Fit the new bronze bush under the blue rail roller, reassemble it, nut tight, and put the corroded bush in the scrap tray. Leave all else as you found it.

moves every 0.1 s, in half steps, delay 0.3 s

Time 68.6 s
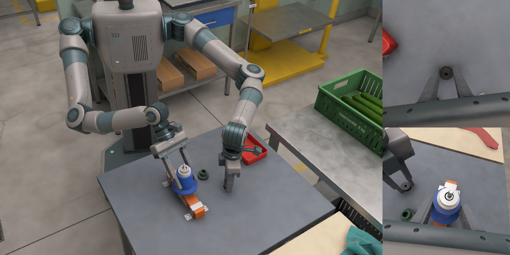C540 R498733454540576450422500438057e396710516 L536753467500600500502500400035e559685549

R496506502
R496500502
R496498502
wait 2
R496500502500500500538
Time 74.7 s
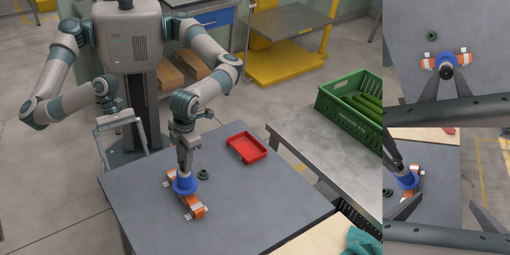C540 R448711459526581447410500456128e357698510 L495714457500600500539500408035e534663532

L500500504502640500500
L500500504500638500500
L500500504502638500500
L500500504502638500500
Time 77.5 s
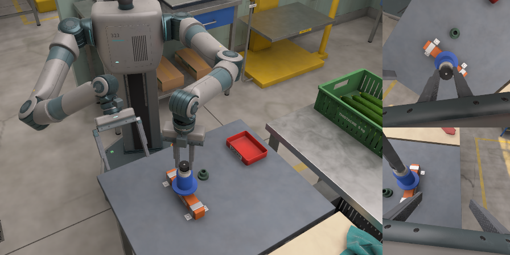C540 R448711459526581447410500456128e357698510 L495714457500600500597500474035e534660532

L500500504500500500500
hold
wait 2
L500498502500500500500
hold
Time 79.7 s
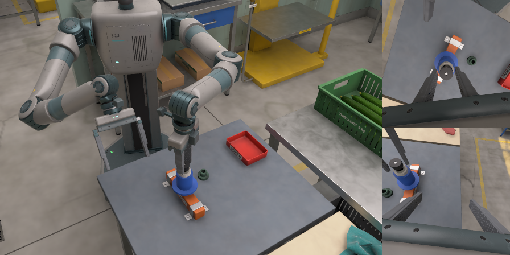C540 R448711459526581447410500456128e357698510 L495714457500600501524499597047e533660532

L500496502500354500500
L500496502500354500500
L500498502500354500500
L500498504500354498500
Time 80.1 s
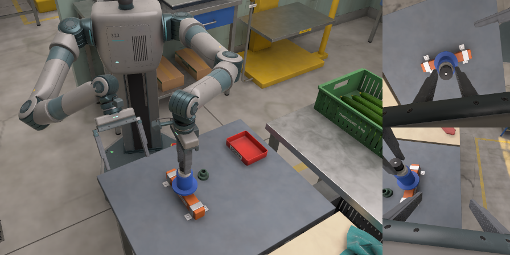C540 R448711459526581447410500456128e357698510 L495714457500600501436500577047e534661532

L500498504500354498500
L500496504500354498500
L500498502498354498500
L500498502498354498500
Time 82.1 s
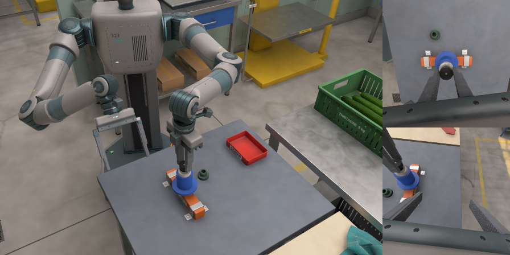C540 R448711459526581447410500456128e357698510 L495714457500600501557501418035e533661531

L500498504500638502500
L500498504500640502500
L498498504500640500500
L498498504500638500500
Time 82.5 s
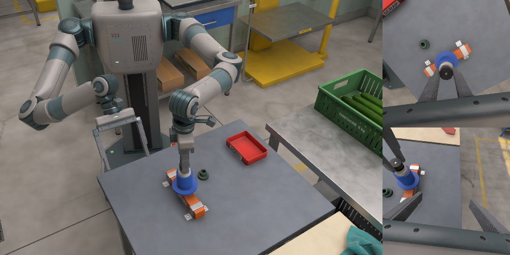C540 R448711459526581447410500456128e357698510 L495714457500600501483501401035e533661532

L498498504500638502500
L500498504502638502500
L500498504502640502500
L500498504502640502500
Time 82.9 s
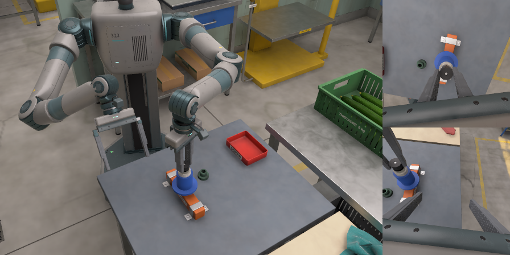C540 R448711459526581447410500456128e357698510 L495714457501600500424501436035e534661532

L500498504500640502500
L500498504500638502500
L500498504502638502500
L500498504502638502500
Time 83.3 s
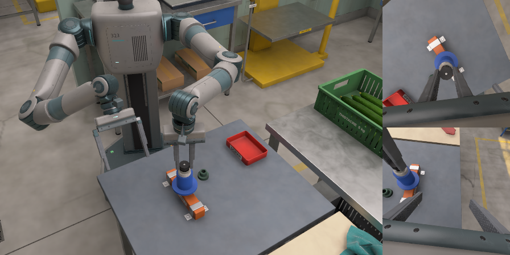C540 R448711459526581447410500456128e357698510 L495714457501600500402500520035e534660532

L500498504502640502500
L500498504502640502500
L500498504502640502500
L500498504502638500500
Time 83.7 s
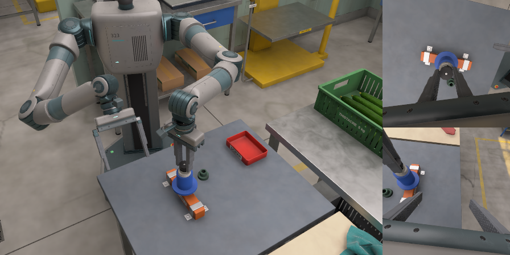C540 R448711459526581447410500456128e357698510 L495714457501600500445500584035e534660532

L500498504502638500500
L500498504502638500500
L500498504502640500500
L500498504502640500500
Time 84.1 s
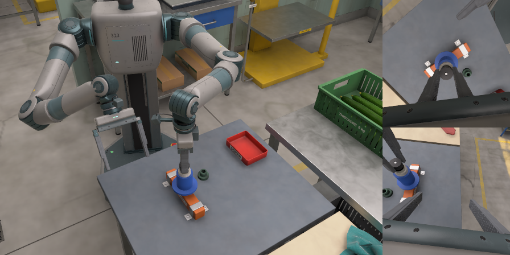C540 R448711459526581447410500456128e357698510 L495714457500600500512500599034e534660532

L500498504502640500500
L500498502502640500500
L500498502500640500500
L500498502500632500500
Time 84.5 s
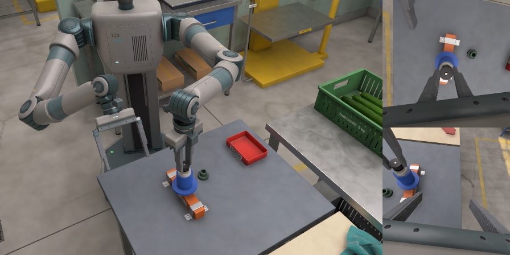C540 R448711459526581447410500456128e357698510 L495714457500600500585500552034e534660532

L500498502500594500500
L500498502500552500500
hold
hold
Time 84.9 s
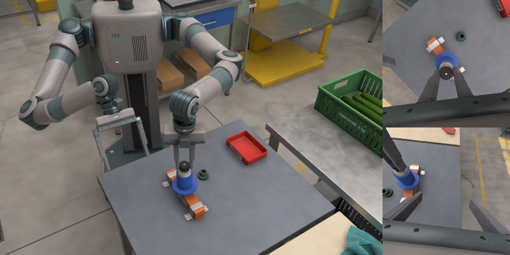C540 R448711459526581447410500456128e357698510 L495714457500600501598500482034e534660532

hold
hold
L500498502500494500512
L500498502500482500500
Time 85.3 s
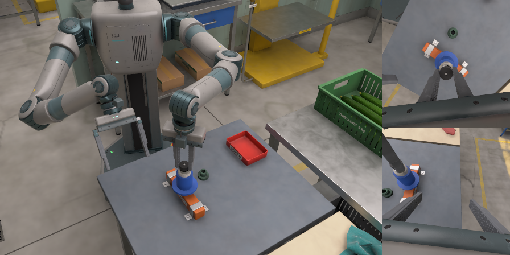C540 R448711459526581447410500456128e357698510 L495714457500600501596500473034e534660532

L500498502500442500500
L500498504500402498500
L500498504500372498500
L500498504500360498500
L498498504498356500500
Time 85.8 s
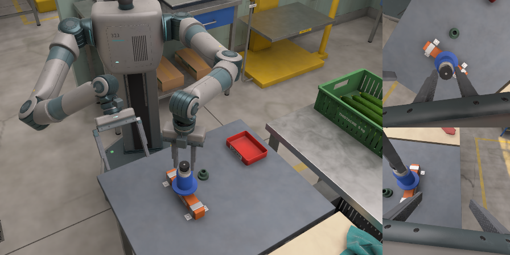C540 R448711459526581447410500456128e357698510 L495714457500600501600500500046e533660532

L498498504498354500500
L500498502498354500500
L500498502500354500500
L500498502500354500500
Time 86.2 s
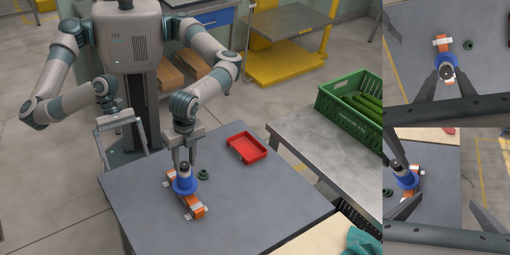C540 R448711459526581447410500456128e357698510 L495714457500600501569499572046e534660532

L498498504500354500500
L500498504500354498500
L500498504500354498500
L500498502500354498500
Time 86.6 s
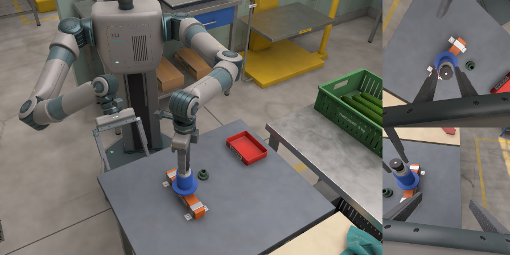C540 R448711459526581447410500456128e357698510 L495714457500600501503499600046e534660532

L500498502498354500500
L500498502498354500500
L500498504498354500500
L500498504500354500500
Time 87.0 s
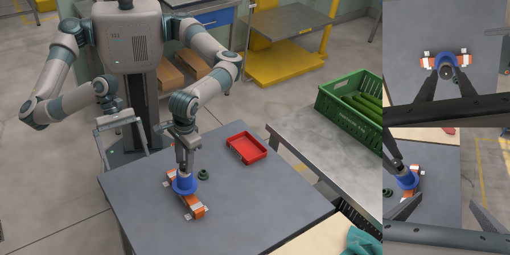C540 R448711459526581447410500456128e357698510 L495714457500600501421500561046e533660532

L500498504500354498500
L500498502500354498500
L498498502500354498500e487512494
L500498502500354500500
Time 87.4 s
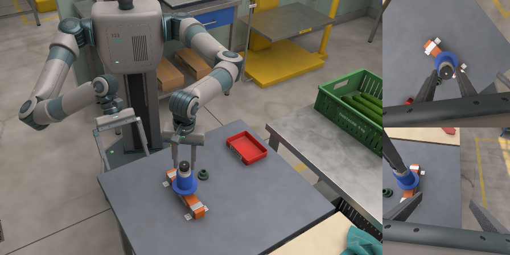C540 R448711459526581447410500456128e357698510 L495714457500600501402500482046e534660532

L500498504500354500500
L500496502500354498500
L500496502500354498500
L498498502500354498500
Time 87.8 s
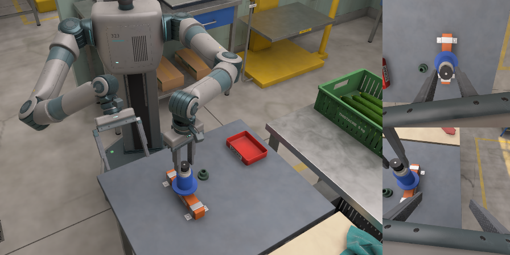C540 R448712459526581447410500456128e358698510 L495714457500600501448501415046e533662532

L500498504498360498500
L500498504498384498500
L500498504500414500500
L500498502500448500500
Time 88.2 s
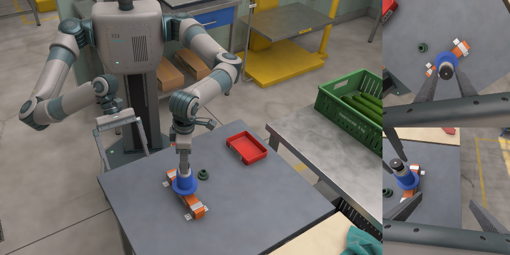C540 R448711459526581447410500456128e358698510 L495714457500600501518501402046e533662531

L500498502500476500477
L500498502500500500500
L500498504500520500500
L500498504500558500500
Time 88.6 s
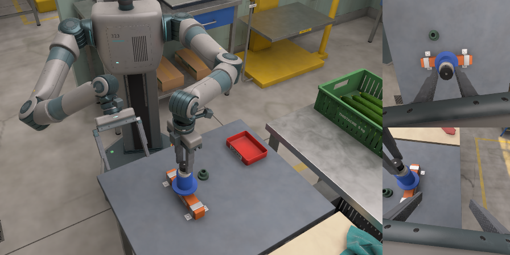C540 R448711459526581447410500456128e358698510 L495714457500600501562500421046e533662531

L500498504500596500500
L500498504500622502500
L500498504500634502500
L500498504500638502500
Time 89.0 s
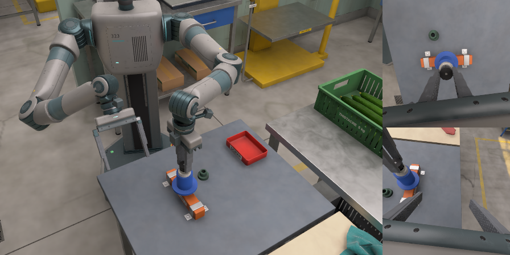C540 R448711459526581447410500456128e358698510 L495714457500600501547500412033e533662531

L500498504500638500500
L500498504500638500500
L500498504500638500500
L500498504500640500500
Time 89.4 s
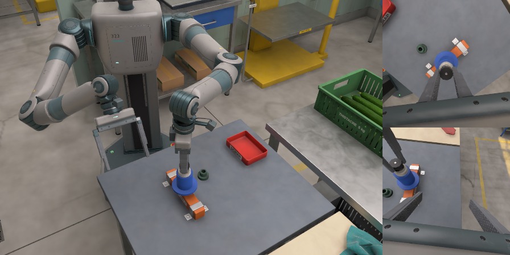C540 R448711459526581447410500456128e358698510 L495714457500600500474500404033e534662532

L500498504500640500500
L500498504502640500500
L500498504502640502500
L500498504502638502500
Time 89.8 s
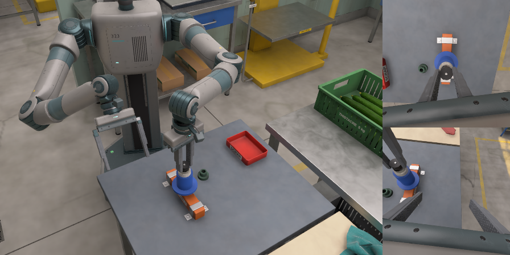C540 R448711459526581447410500456128e358698510 L495714457500600500413500451033e534661532

L500498504502638502500
L500498504500638502500
L500498504502640502500
L500498504502640502500
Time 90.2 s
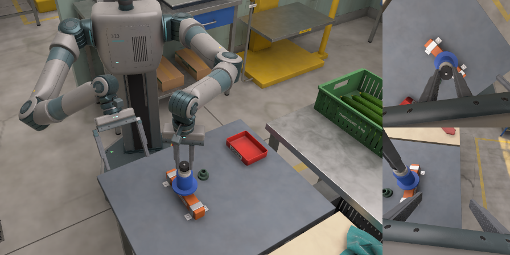C540 R448711459526581447410500456128e358698510 L495714457501600500404500529033e533661532

L500498504502640500500
L500498504502638500500
L500498504502638500500
L500498504502640500500
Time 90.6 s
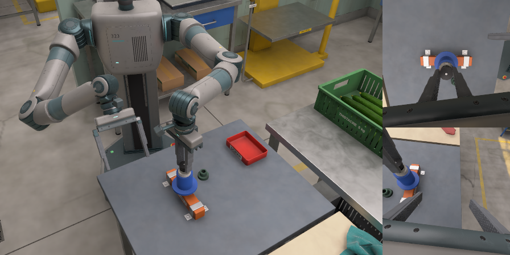C540 R448711459526581447410500456128e358698510 L495714457500600500463500593033e534661532

L500498504502640500500
L500498504502640500500
L500498504502638500500
L500498504500638500500
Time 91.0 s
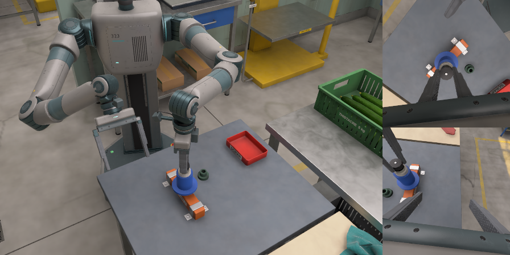C540 R448711459526581447410500456128e358698510 L495714457500600500531500595033e534660532

L500498504500640500500
L500498504500640500500
L500498504500632500500
L500498504500594500500
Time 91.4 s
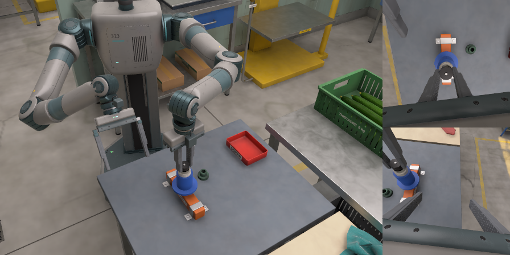C540 R448711459526581447410500456128e358698510 L495714457500600500594500535033e534660532

L500498504500552500500
hold
hold
hold
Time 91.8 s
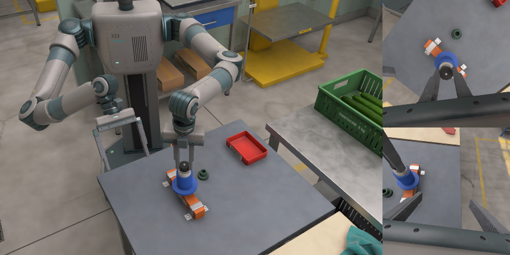C540 R448711459526581447410500456128e358698510 L495715457500600500597500476033e534660532

hold
L500498504502494500514
L500498504502482500500
L500498502500444500500
L500498502500402500500
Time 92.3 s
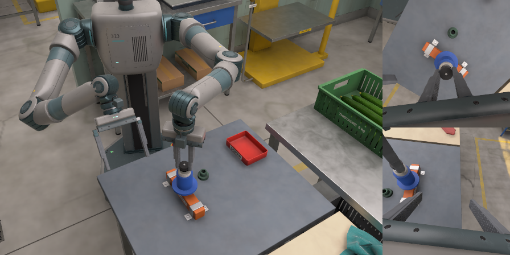C540 R448711459526581447410500456128e358698510 L495715457501600500597500475034e534660532

L500498502498372500500
L500498502500360500500
L500498502500356500500
L498498502500354500500
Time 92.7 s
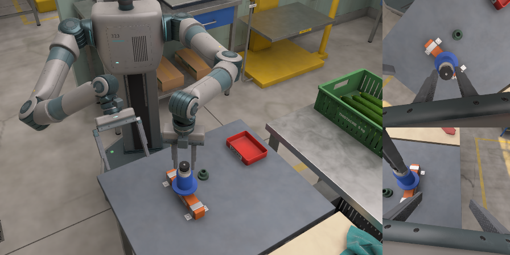C540 R448711459526581447410500456128e358698510 L495715457500600501600500509047e534660532

L498498504500354498500
L500498504500354498500
L500498504500354498500
L500498502498354500500
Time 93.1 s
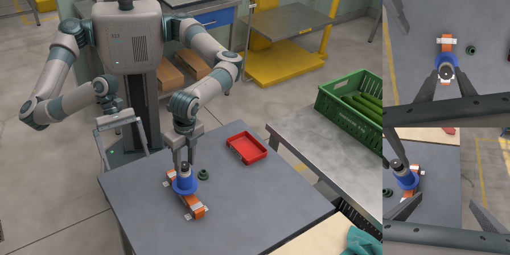C540 R448711459526581447410500456128e358698510 L495715457500600501561499579047e533660532

L500498502498356500500
L500498502498356500500
L500498504500354498500
L500498504500354498500
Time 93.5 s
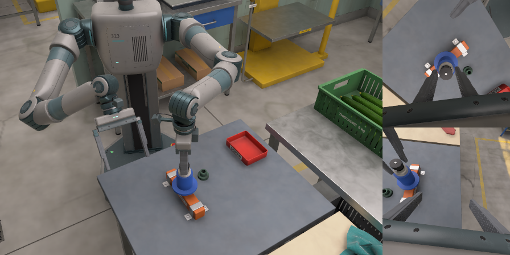C540 R448711459526581447410500456128e358698510 L495715457500600501482499598047e534661532

L498498504500354498500
L500498502500354500500
L500498502498354500500
L500498502498354500500
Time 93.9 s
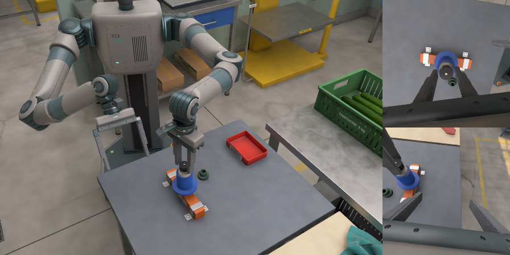C540 R448711459526581447410500456128e358698510 L495715457500600501415500552047e533661532

L500498504500356498500
L500496504500356498500
L500496502500354498500
L500498502500354498500
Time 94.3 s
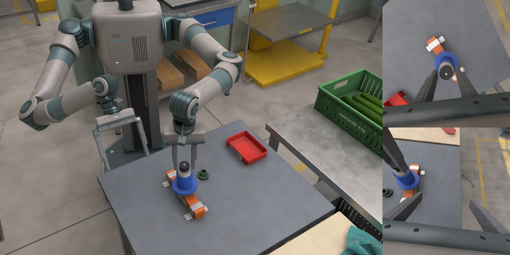C540 R448711459526581447410500456128e358698510 L495715457500600501408500462047e534661532

L500498502500354500500
L500498504500354500500
L500498504498354498500
L500498504500360498500e491512495
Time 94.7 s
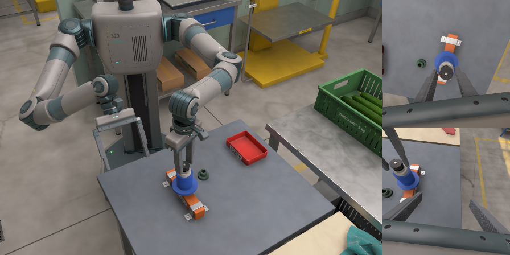C540 R448711459526581447410500456128e358698510 L495715457500600501466501406047e533661532

L498498502500384498500
L498498502500414500500
L498498502500450500500
L500498504500478500477
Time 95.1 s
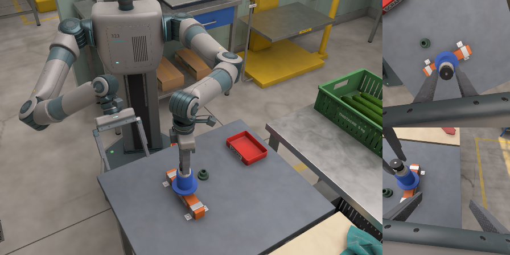C540 R448711459526581447410500456128e357698510 L495715457500600501536501407047e533662531

L500498504500500500500
L500498504500520500500
L500498504500558500500
L500498504500596500500
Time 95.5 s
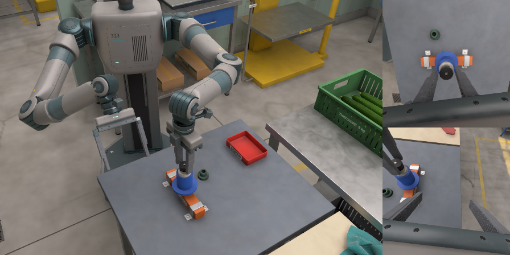C540 R448711459526581447410500456128e357698510 L495715457500600501562501421033e533663531

L500498504500622500500
L500498504500634502500
L500498504500638502500
L500498504500640502500
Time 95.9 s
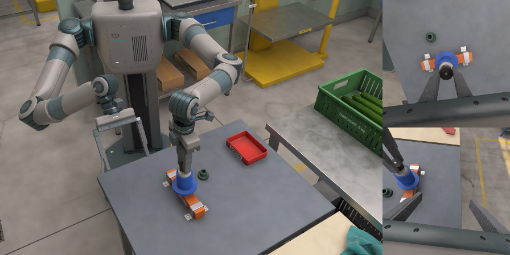C540 R448711459526581447410500456128e357698510 L495715457500600501530501405033e533662531

L500498504500640500500
L500498504500638500500
L500498504500638500500
L500498504500638500500
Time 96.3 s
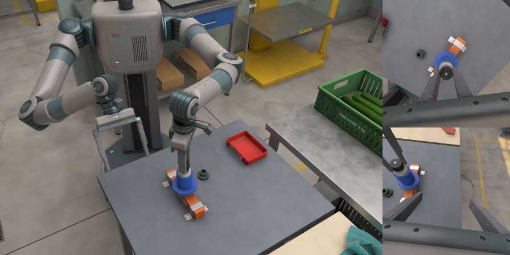C540 R448711459526581447410500456128e357698510 L495715457500600500445500416033e534662532

L500498504502640500500
L500498504502640500500
L500498502502640502500
L500498502500638502500
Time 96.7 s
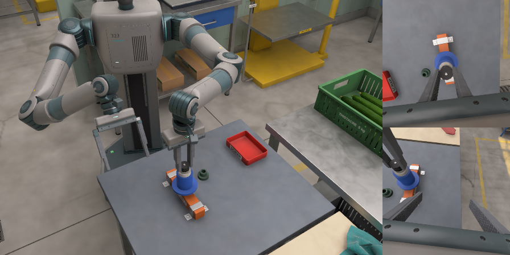C540 R448711459526581447410500456128e357698510 L495715457500600500404500471033e534661532

L500498502500638502500
L500498502500638502500
L500498502500640502500
L500498504502640502500
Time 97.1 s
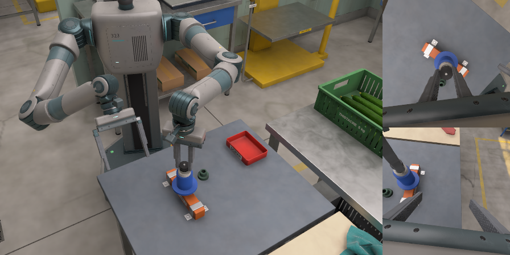C540 R448711459526581447410500456128e357698510 L495715457500600501412500548033e534661532

L498498504502640502500
L498498504502638502500
L498498504502638502500
L498498504502640502500
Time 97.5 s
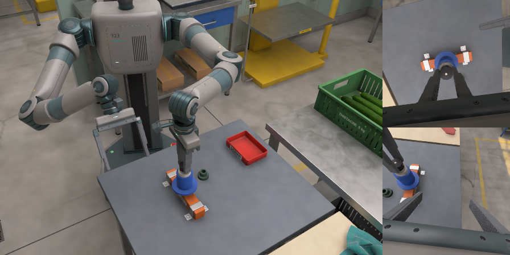C540 R448711459526581447410500456128e357698510 L495715457501600500473500596033e534661532

L498498504502640500500
L500498504502640500500
L500498504502638500500
L500498504502638500500
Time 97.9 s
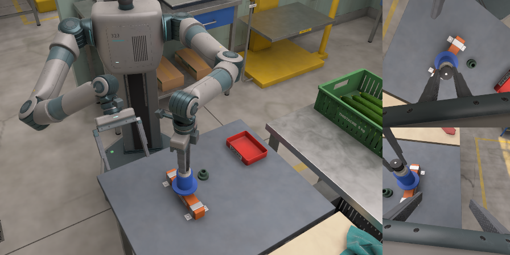C540 R448711459526581447410500456128e357698510 L495715457500600500550500586033e534660532

L500498504502640500500
L500498504502632500500
L500498504502596500500
hold
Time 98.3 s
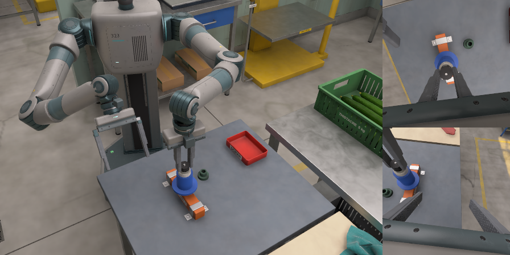C540 R448711459526581447410500456128e357698510 L495715457500600500597500525033e534660532

hold
hold
hold
hold
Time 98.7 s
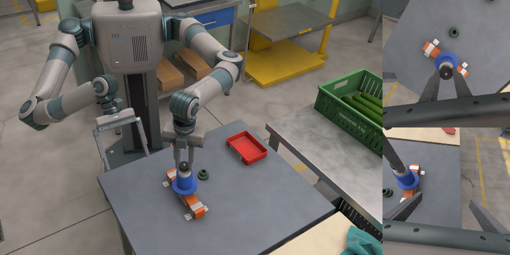C540 R448711459526581447410500456128e357698510 L495715457500600500596500473033e534660532

L500498504500494498514
L500498504500482498500
L500498504500446498500
L500498504500406498500
L500498504500376498500
